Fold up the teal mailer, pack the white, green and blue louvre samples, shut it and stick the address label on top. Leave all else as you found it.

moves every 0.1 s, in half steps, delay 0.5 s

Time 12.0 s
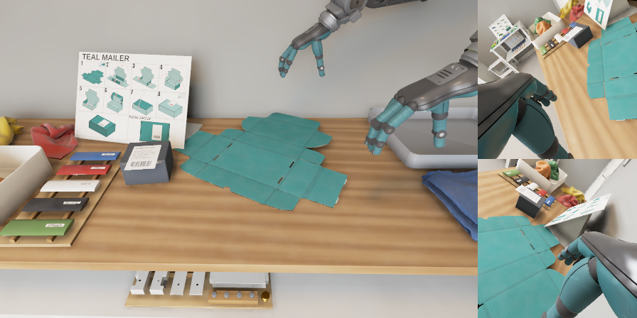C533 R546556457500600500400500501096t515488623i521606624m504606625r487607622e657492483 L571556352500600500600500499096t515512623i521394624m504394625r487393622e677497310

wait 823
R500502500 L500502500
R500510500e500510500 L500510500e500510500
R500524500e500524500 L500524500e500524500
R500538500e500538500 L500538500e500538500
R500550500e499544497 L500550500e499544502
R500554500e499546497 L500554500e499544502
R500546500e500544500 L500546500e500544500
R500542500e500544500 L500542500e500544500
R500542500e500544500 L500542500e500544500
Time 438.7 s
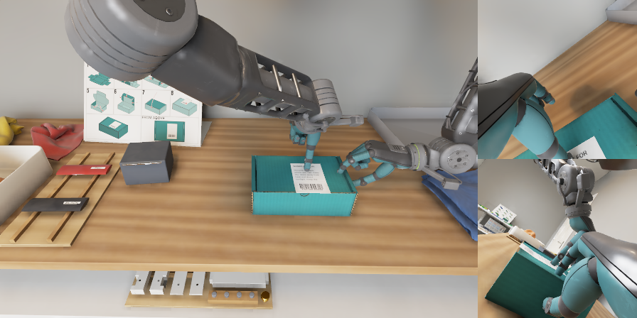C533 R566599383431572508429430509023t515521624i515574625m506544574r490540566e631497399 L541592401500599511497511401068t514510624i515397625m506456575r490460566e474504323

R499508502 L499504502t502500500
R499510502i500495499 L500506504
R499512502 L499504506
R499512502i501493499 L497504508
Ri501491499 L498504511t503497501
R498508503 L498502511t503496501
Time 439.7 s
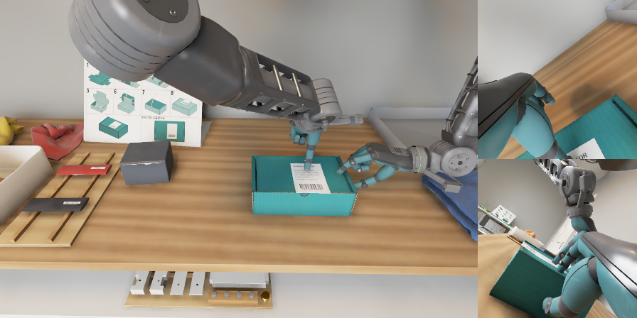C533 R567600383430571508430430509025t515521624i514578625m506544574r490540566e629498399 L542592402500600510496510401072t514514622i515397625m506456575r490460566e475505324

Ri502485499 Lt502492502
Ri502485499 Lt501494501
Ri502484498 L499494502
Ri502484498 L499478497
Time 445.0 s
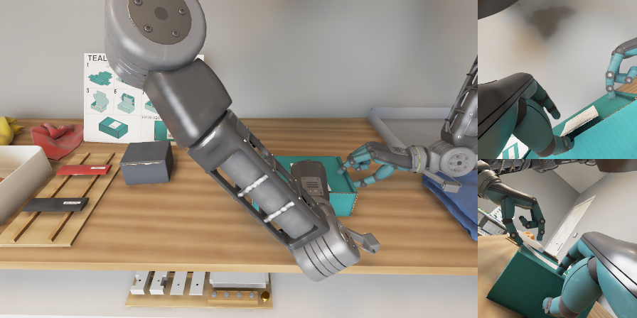C533 R566599383429570508430429509023t515521624i515573625m506544574r490540566e630498399 L536590367502567575498575433017t515476624i515431625m506457574r490460566e476510331

L501494506
L504494505t500499500
L506496506t500494499i500505499m500500499r500500499
L507496507t500499500i499500500m500500499r500500499
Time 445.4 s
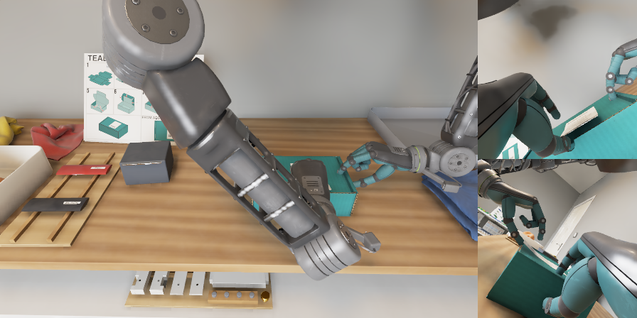C533 R566599383429570508430429509023t515521624i515573625m506544574r490540566e630498399 L536590367502567575498575433017t515476624i515431625m506457574r490460566e475510331

L509498508t500496499i500504499
L510500506t500501500i500498500m500500501r500500501
L513502506t500497500i500503500m500500499r500500499
L513502506t500495499i500505499m500500497r500500497
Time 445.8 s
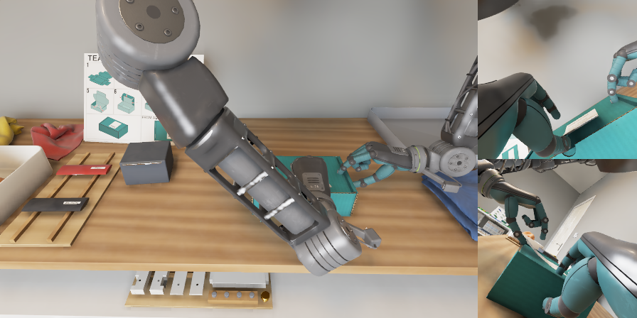C533 R566599383429570508430429509023t515521624i515573625m506544574r490540566e630498399 L536589368502567575498575433015t515474624i515431625m506457574r490460566e475509330

hold
Ri504475493 L502500501t500503501i500499501m500500502r500500502
Lm500500502r500500503
L500500500m500500502
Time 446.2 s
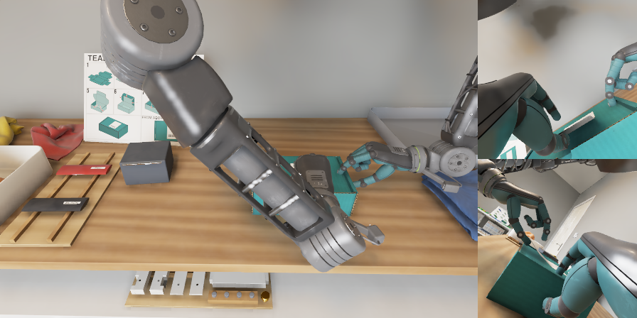C533 R566599383429570508430429509023t515521624i515573625m506544574r490540566e630498399 L538588369502567575498575433013t515472624i515433625m506457574r490460566e476510331

Lm500500501
Ri502476494
Lt500498500i500502500
L500498496502500501500
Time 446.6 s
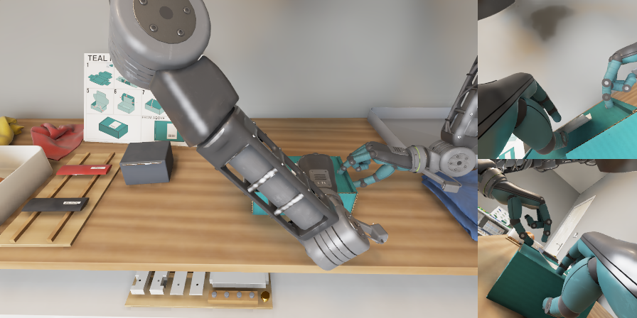C533 R566599383429570508430429509023t515521624i516573625m506544574r490540566e630498399 L540588370502566575498575434011t515472624i515434625m506457573r490460565e477510331

L503498492504500500500
L505498489506500499500t500494498i500506498m500499500r500500499
L504498490t500499500i500502500r500501500
L501498494t500495499i500505499r500500499
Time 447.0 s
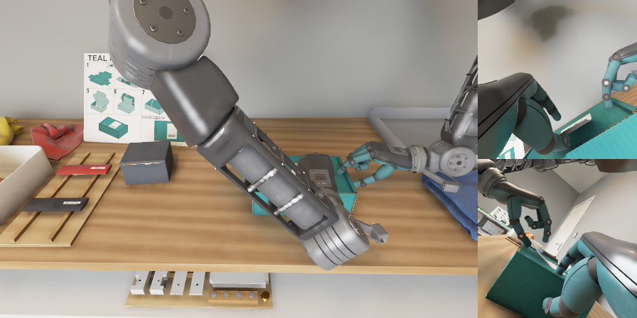C533 R566599383429570508431429509023t515521624i515573625m506544574r490540566e630498399 L539589370502567575498575433013t515473625i515434626m506457574r490460566e477510331

Lt500494499i501506499m500500497r500500497
Lt500497500i500504500m500500501r500500501
Lt500498501i500502501r500500501
Lt500499501i500501501r500500502
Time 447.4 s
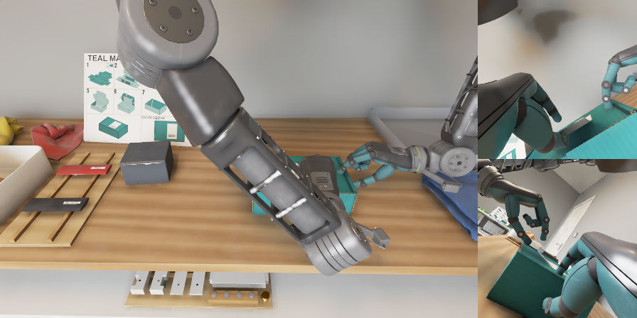C533 R566599383429570508430429509023t515521624i515573625m506544574r490540566e630498399 L540588368502564577498577436006t515468624i515438625m506456574r490460566e480510332

Lt500497500i501504500
Ri504475494 Lt500495500i501505500
Lt500495500i501505500
Lt500496500i500504500
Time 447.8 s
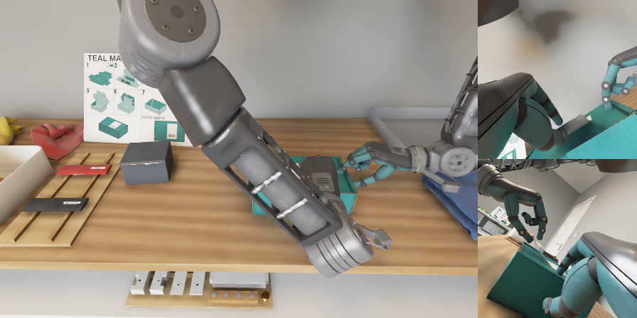C533 R566599383429570508430429509023t515521624i515573625m506544574r490540566e630498399 L540588368502564576498577436001t515465624i516442625m507456574r490460566e480510332

Lt500499499i500502499
Lt500495498i501506498m500500498r500500499
Lt500493497i501508497m500500497r500500497
Lt501490497m500500497
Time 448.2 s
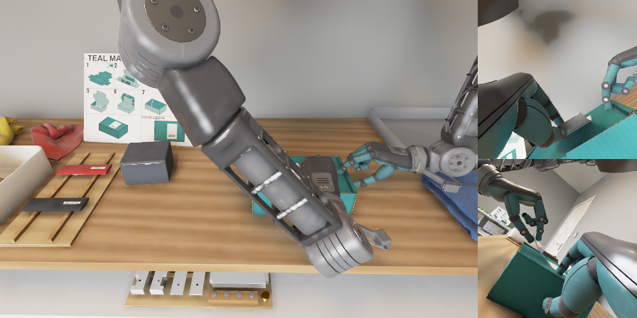C533 R566599383429570508430429509023t515521624i516573626m506544574r490540566e630498399 L540588368502564577498577436000t515461625i517446626m506456575r490460566e480510332

Lt501488497i501506498m500500497r500500497
Ri502476493 Lm500500497r500500497
Lm500500497
Li501506498m500500497r500500497
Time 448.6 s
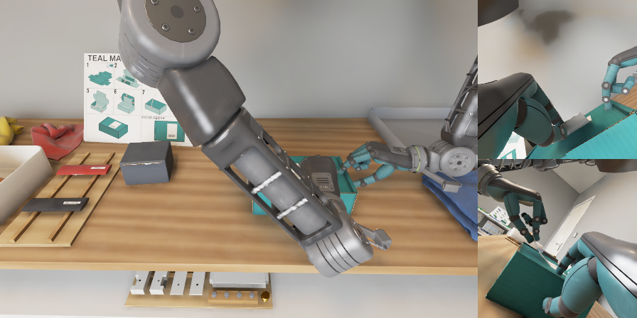C533 R566599383429570508431429509023t515521624i516573626m506544574r490540566e630498399 L540588368502564577498577436000t515462625i517450625m506456573r490460565e480510332

L502498501t500490497i501507498m500500497
L501492506
L501484510m500500497r500499498
L500480514e474500493
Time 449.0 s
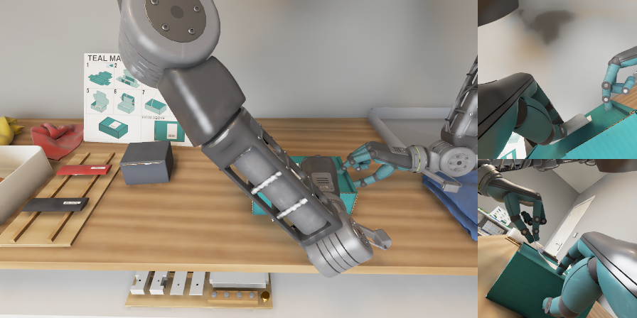C533 R566599383429570508431429509023t515521624i515573625m506544574r490540566e630498399 L540588368502564577498577436000t515461625i517450625m506456569r490460561e480510332

L501478517e473500495
L502480520r500498499e476500492
L503480518
L502480520
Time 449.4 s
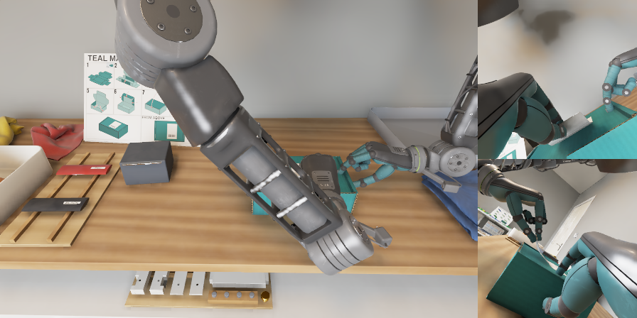C533 R566599383429570508431429509022t515521624i515573625m506544574r490540566e630498399 L540586369502564576498576436000t515460625i517449626m507456566r490460559e478509331

L501480517
L500482514
Ri504477494 L500482512
L501484510
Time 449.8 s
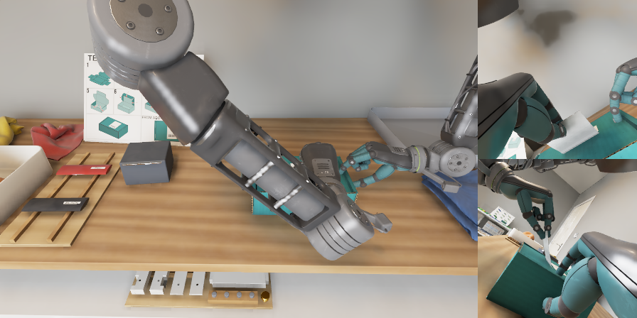C533 R566599383429570508431429509022t515521624i514573625m506544574r490540566e630498399 L540582372502565576498576435000t515459625i517449626m507456564r490457557e472509329

L502488513
hold
Ri502477494 L499498502502500501500
hold
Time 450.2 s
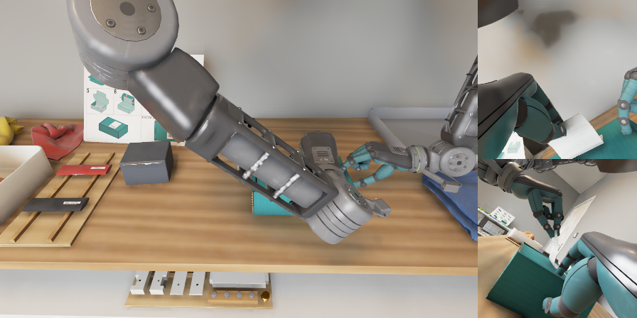C533 R566599383429570508431429509022t515521624i515572625m506544574r490540566e630498399 L540578376502565576498576435000t515459625i517449626m507456564r490457557e469508328

Lt502492497m500499500
R503512502 L500502500
R503498502i503478494 L499510494
R502482504i502487497 L500518488
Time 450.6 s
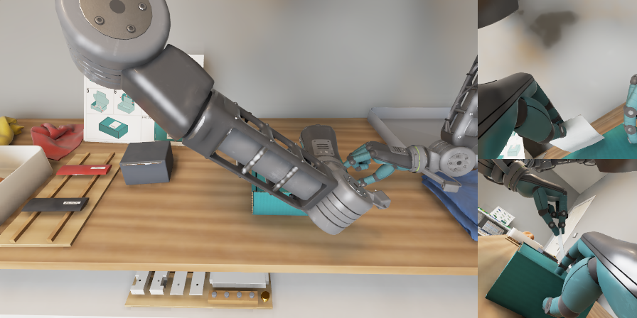C533 R566599383429570508431429509022t515521624i516573625m506544574r490540566e630498399 L541576378502564577498577436000t515459625i517449626m507456564r490457557e468508327

R501470506500500488500i501493499 L501522487
R495466508499500483500i500501501 L501522487
R485470512497500475500t500501500i499510502 L498524487
R479480518496500469500t500502501i499508502 L498524487
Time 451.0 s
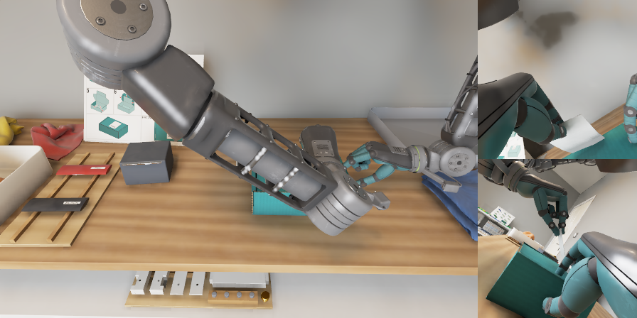C533 R566598383430570508430429509021t515521624i515569625m506544574r490540566e630497399 L540577377502564577498577436000t515460624i517449626m507455564r490457557e468508328

R478484520496500465500t500502500i499506501 L500526488
R477486519496500465500i500501500 L501526491
R478488517496500465500t500503500 L501526491
R479490518498500466500 L500522493
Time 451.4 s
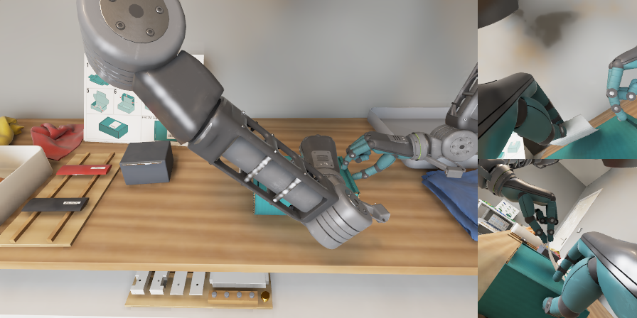C533 R565593384439579507422438509018t515521624i516564624m506544574r490540566e639487400 L540582374502564577498577436000t515460624i517449626m507455564r490457557e472509330

R482490517497500470500t500506499i500495499m500500499r500500499e506478490 L499514494
R485492517497502475500t500509498i500492499m500500497r500500497e506488501 L498506499
R487494513498500477500t499500500i499502501m500500501r500500501e504496505
R491496504498500485500i499504501m500500501r500500501e504500509
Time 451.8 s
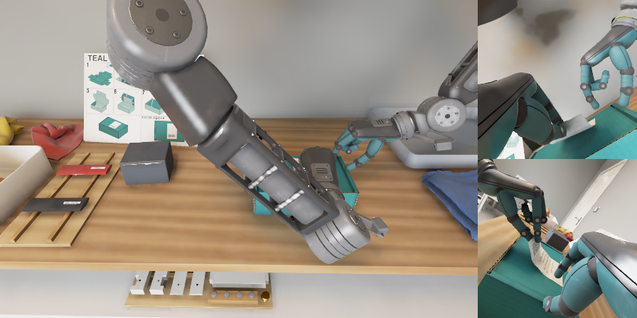C533 R561590388461592504409460511019t515523624i516569625m506544574r490540566e644478399 L540587372502564577498577436000t515460624i517449626m507455564r490457557e478511333

Rm500500502e504506517
R500500500
Rt500499500e506508525
Re507510530
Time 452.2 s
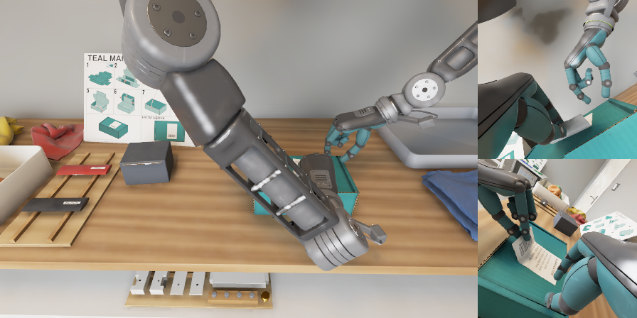C533 R558588392480598503403479512009t515529623i516564625m506543572r490540564e645475398 L540589372502564577498577436000t515460624i517449626m507455564r490457557e480511334

Re507512535
R499500502e505512534
Re505514538
Re504516543 Lt503491497
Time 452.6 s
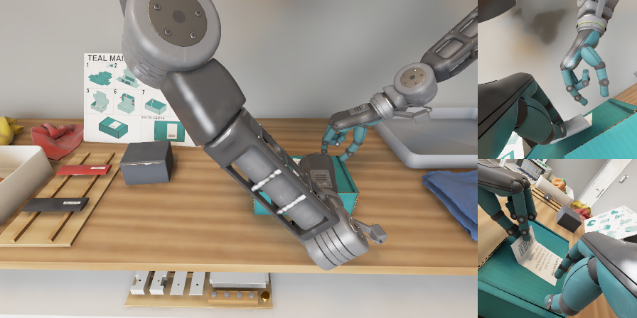C533 R558588391482598502402482512016t515525624i515569625m506544574r490540566e646476401 L540589372502564577498577436000t515460624i517449626m507455564r490457557e480511334

Re502518546
R498500499e499518547
Re498518548
Re495520549
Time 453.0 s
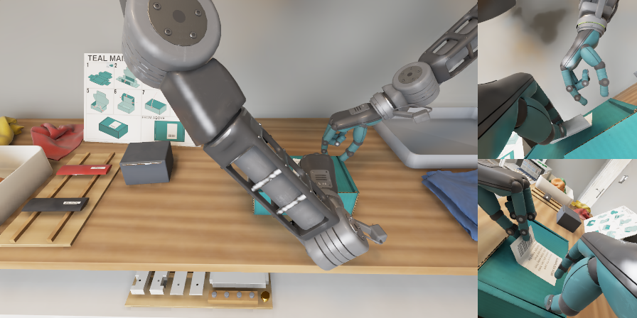C533 R558588391482598502402482512016t515525624i515569625m506544574r490540566e647478408 L540589372502564577498577436000t515460624i517449626m507455564r490457557e480511334

Re494520551
Re492520551
R496500502500500496500t500502500i500498500
R489496510499500483500t501507499i501494499m500500498r500500499
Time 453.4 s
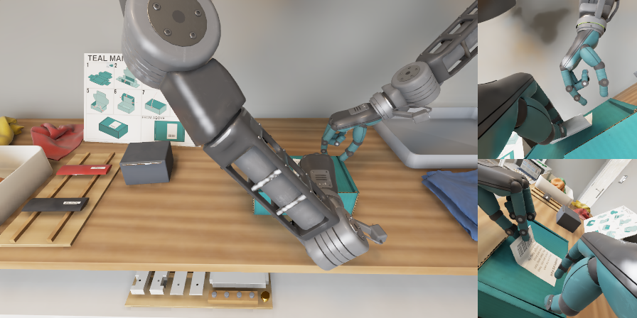C533 R558588391482598502402482512016t515525624i515569625m506544574r490540566e648482418 L540589372502564577498577436000t515460624i517449626m507455564r490457557e480511334

R478494512497500475500t500501500i500499500m499500500r500500501
R458496514497500475500m500500501r500500501
R441504515497498479500m500500501r500500501
R434510508497498486500
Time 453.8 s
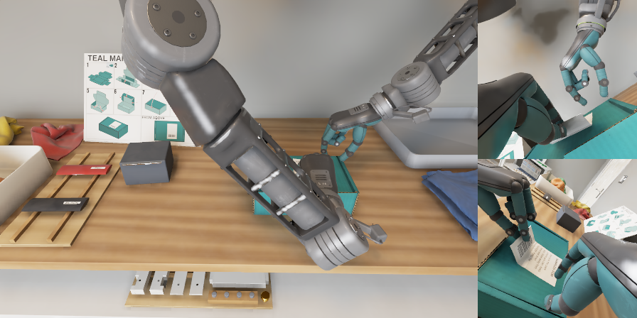C533 R558588392483599503402483512016t515525624i515569625m506544574r490540566e646485427 L540589372502564577498577436000t515460624i517449626m507455564r490457557e480511334

R441514504
R462518500
R483520501
R493522500
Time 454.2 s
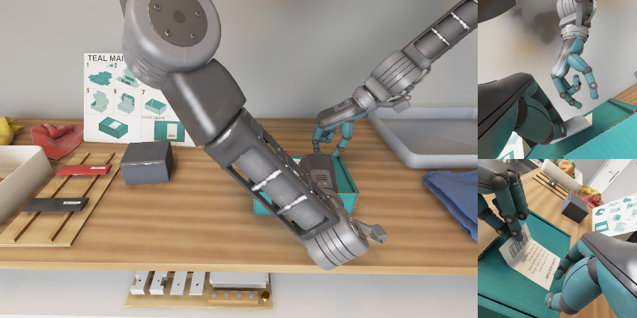C533 R550588395500600500401500512014t515526624i515567625m506543574r490540567e643490424 L540589372502564577498577436000t515460624i517449626m507455564r490457557e480511334

R496520500
R500516500
hold
Ri499505502
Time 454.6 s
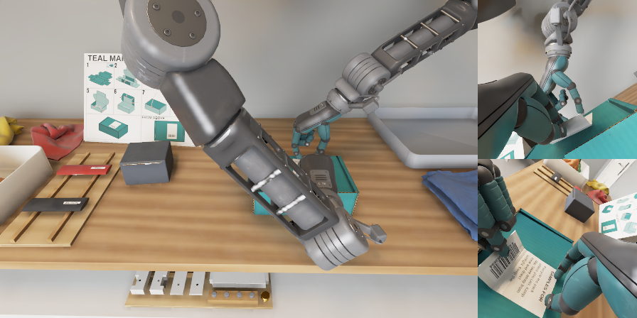C533 R542591395503600500401503512014t515526624i515567625m506543574r490540567e638497423 L540589372502564577498577436000t515460624i517449626m507455564r490457557e480511334

Rt500501500
R506512499i499506502
R507500500i499507502
R511488497i499508502
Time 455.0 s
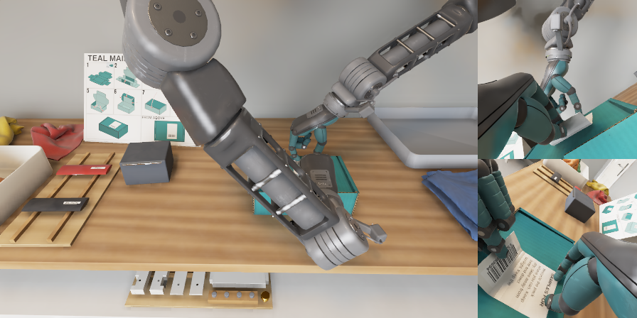C533 R540592395502600499401502512013t515526624i515564624m506543574r490540567e637498422 L540589372502564577498577436000t516460624i517449626m507455564r490457557e480511334

R525478497i499507501
R545474492500498500500t500499500i500501500
R566480489501500506500i500498499
R573490484503500511500
R560498483503500518500t500499500
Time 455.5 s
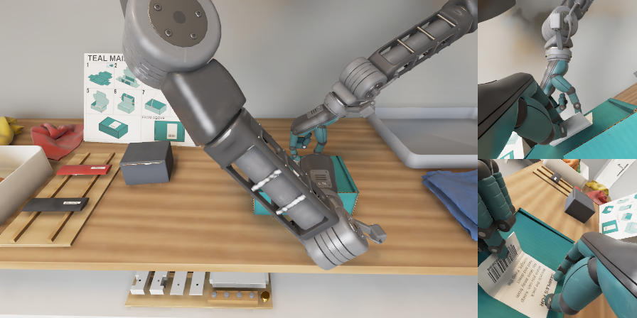C533 R541592395502600500401502512014t515526624i515567626m506543574r490540567e638497423 L540589372502564577498577436000t516460624i517449626m507455564r490457557e480511334

R538504484503500525500t500498500e514478504
R527510484504500531500i500501500e502498515
R523512486504500535500
R521512485503500537500t500499500i500502500
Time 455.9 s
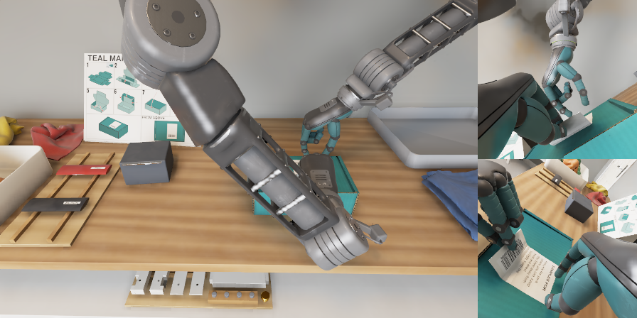C533 R551587393500600500401500512015t515526624i515569626m506543574r490540567e645488424 L540589372502564577498577436000t516460624i517449626m507455564r490457557e480511334

R519510484503500537500
R521510482503500537500t500498500i500502500
R521512482503500537500i500501500
R519514484503500537500t500498500i500502500
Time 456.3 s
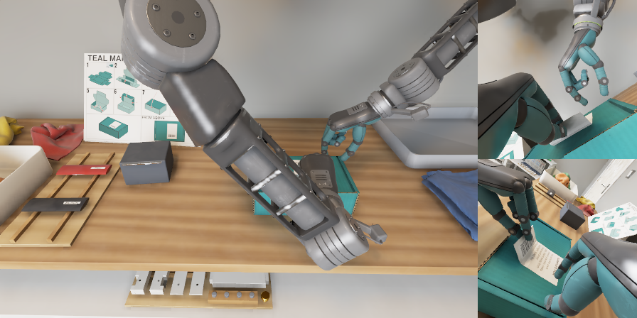C533 R559589390481598503402481511017t515524624i515569625m506543574r490540567e646486427 L540589372502564577498577436000t516460624i517449626m507455564r490457557e480511334

R519514484503500537500i500501500
R517514484503500533500t501498500i500502500
R512518489502500527500i500501500
R507522493501500517500
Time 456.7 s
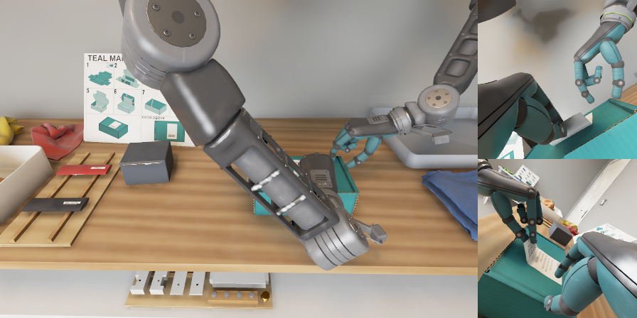C533 R563591387456590506411456510019t515523624i515571625m506543574r490540567e642492429 L540589372502564577498577436000t516460624i517449626m507455564r490457557e480511334

R502524497
R500522500 L501494503
R502522501500500500500 L503484507
R502516501 L505476510
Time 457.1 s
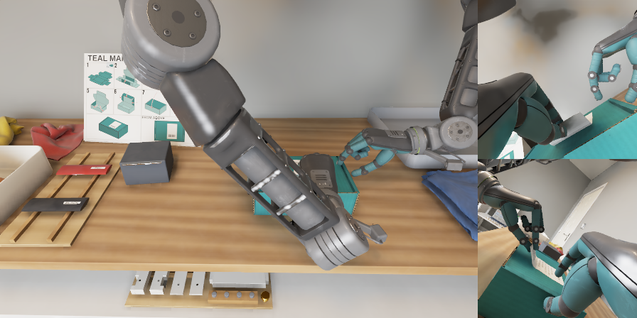C533 R566593384435576508425435509022t515521624i515573625m506543574r490540567e635500425 L540589372502564577498577436000t516460624i517449626m507455564r490457557e480511334

L504474512
L505472515
Ri500498500 L503468518
L500468519e471496489
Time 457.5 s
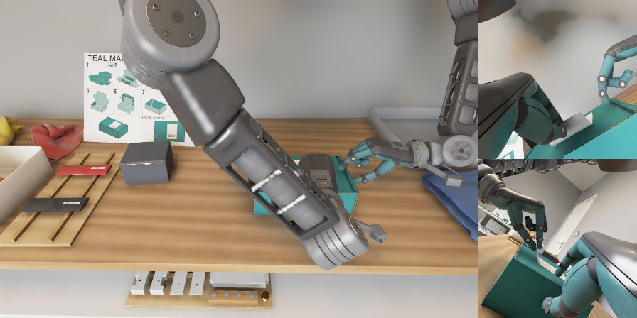C533 R566598383431572508428431509023t515520624i515573625m506543574r490540567e630504422 L540588372502564577498577436000t516460624i517449626m507455564r490457557e478511333

L498468518e472496492
L499468521e476496492
Ri500497499 L501468522e480494490
L501470522e482496491
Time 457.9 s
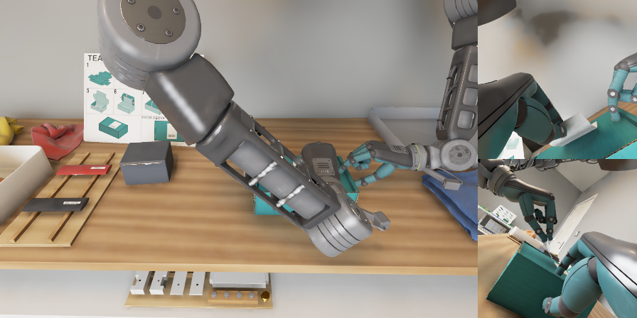C533 R567599383431572508429430509023t515520624i515575626m506543574r490540567e630505422 L542582375502564577498577436000t516460624i517449626m507455564r490457557e473509329

Ri501496499 L501472522
L501480517
hold
Ri500496500 L499498502
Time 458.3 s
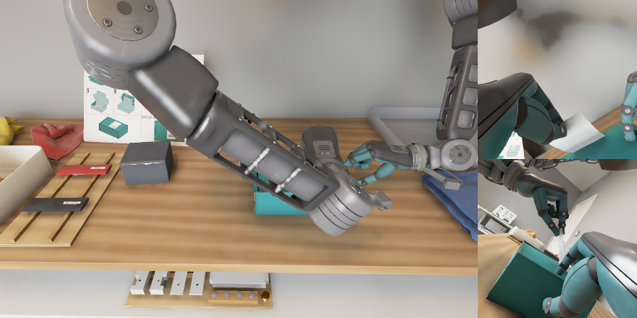C533 R567599383431572508429430509024t515520624i515575626m506543574r490540567e629505421 L541575379502564577498577436000t516460624i517449626m507455564r490457557e467508327

hold
hold
Ri500496500 L503504499500494500500
L506506501500484500500
